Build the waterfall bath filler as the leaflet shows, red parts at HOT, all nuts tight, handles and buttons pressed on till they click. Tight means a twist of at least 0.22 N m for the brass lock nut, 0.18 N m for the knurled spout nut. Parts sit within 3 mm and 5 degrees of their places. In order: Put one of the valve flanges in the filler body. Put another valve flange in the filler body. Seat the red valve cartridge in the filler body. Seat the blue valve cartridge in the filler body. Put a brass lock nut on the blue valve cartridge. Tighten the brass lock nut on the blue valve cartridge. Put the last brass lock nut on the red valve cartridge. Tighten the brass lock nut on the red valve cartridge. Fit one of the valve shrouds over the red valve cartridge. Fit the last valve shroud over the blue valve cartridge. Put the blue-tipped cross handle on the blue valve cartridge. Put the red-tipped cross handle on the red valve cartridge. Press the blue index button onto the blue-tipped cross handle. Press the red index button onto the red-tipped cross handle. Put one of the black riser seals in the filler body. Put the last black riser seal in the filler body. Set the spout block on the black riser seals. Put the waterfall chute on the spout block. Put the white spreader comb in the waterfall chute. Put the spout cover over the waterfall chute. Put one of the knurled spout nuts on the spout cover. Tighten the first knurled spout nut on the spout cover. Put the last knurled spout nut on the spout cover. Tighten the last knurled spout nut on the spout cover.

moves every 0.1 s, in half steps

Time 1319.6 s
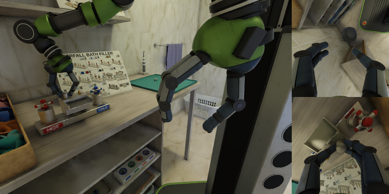C521 R417548384495600499401495486017t500483644i512517646m488517646e481459398 L518529298463593498593538505060t500539645i512462646m488462646e608464304

R502496498500554502500
R502496498500562502500
R502494498500566500500
R502494498498566500500
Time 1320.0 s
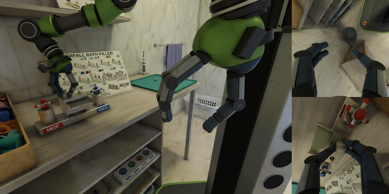C521 R417548384495600501401495514017t500483644i512517646m488517646e482461400 L518529298462593498593538505060t500539645i512462646m488462646e608464304

R502496498498568500500
R502496498498568500500
R502494498500568500500
R502494498500568500500
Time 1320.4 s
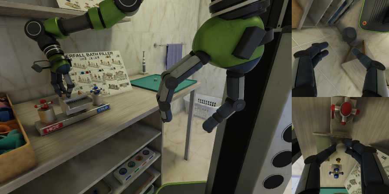C521 R417548384496600503416495554017t500483644i512517646m488517646e486464402 L518529298463593498593538505060t500539645i512462646m488462646e608464304

R500494500500568500500
R500494500498568502500
R500494500500568502500
R500494500500568502500
